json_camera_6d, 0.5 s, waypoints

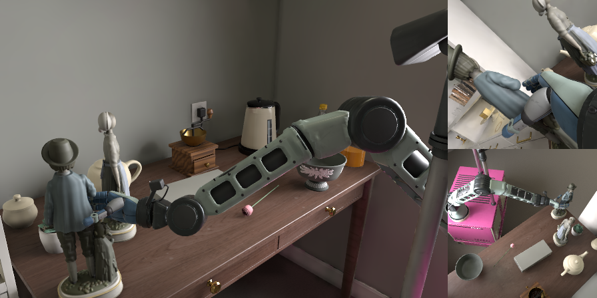R -289 125 760, -85 18 -50, -53 -31 79, 81, tips 13 -9 104, 17 88 104, 3 88 105, -10 88 102, -23 86 87. Camera 602, 2 -93 -36
{"arm": {"position": [-0.289, 0.125, 0.760], "rotation": [0.015, -0.935, -0.355, -0.532, -0.308, 0.788], "gripper": 0.081, "thumb": [0.013, -0.009, 0.104], "index": [0.017, 0.088, 0.104], "middle": [0.003, 0.088, 0.105], "ring": [-0.010, 0.088, 0.102], "little": [-0.023, 0.086, 0.087]}}

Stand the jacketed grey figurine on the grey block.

{"arm": {"position": [-0.289, 0.125, 0.760], "rotation": [0.015, -0.935, -0.355, -0.532, -0.308, 0.788], "gripper": 0.066, "thumb": [0.013, 0.001, 0.104], "index": [0.017, 0.078, 0.105], "middle": [0.003, 0.078, 0.105], "ring": [-0.010, 0.078, 0.102], "little": [-0.023, 0.086, 0.087]}}
